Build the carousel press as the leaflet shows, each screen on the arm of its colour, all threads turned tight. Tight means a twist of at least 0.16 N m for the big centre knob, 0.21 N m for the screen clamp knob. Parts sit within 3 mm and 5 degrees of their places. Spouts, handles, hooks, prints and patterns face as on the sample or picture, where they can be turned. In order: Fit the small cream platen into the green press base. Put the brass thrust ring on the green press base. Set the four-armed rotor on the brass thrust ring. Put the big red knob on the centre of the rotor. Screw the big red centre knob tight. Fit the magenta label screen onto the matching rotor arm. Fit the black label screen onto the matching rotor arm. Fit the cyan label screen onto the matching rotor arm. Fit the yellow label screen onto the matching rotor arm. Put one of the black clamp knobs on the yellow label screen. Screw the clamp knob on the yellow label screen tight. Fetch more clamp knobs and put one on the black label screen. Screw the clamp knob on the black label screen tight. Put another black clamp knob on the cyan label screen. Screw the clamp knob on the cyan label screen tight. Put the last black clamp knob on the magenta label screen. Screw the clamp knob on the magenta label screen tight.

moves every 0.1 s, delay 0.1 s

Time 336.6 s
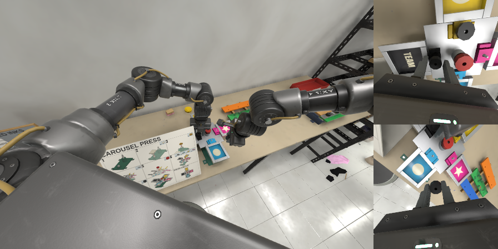C552 R549636331497594534514467593027e600536295 L515662353500600500600500509038e459569347 E520552

L500500500500444500500e500501500
L500500500500445500500e500500500
L500500500500453500500
L500499499500464500462e501498500
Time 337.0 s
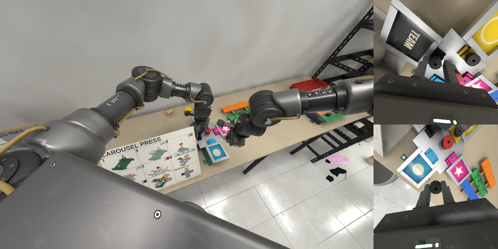C552 R549637331497594534514467593027e600536295 L515662353500600500558500582038e459569347 E520552

L500500499500479500500
hold
hold
L500500500500503500500
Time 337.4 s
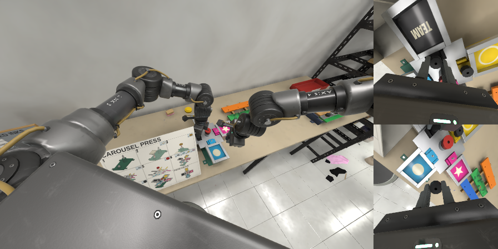C552 R549637332497594534514467593027e600537295 L515662353500600500535500594027e460569347 E520552

L500500500500513500500
L500500500500525500500e504491501
L500500500500539500500
L500500500500549500500
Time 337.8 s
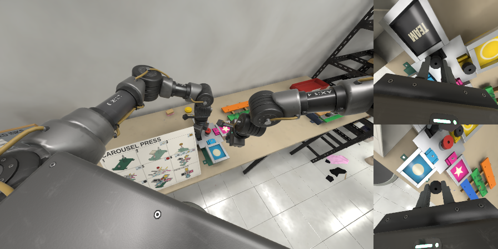C552 R549637332497594534514467593027e600537295 L515662353500600500556500583027e461566347 E520552

L500500500500555500500
L500500500500556500500
L500500500500557500500e510484500
L500500500500557500500
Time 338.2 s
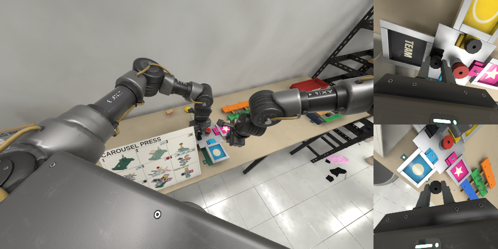C552 R549636332497594534514467593027e600536295 L515662353500600500595500531027e462562347 E520552

L500500500500557500500
L500500500500556500500
L501500500500557500500
L501500500500556500500e506494499
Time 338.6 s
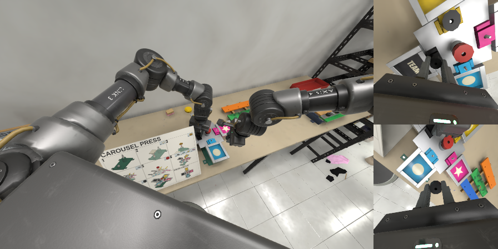C552 R549636332497594534514467593027e600536295 L514661353500600500583500445027e466554346 E520552

L501501500500557500500e503499500
L501501500500556500500
L501501500500556500500e502500500
Re501499500 L501501500500557500500e500501500
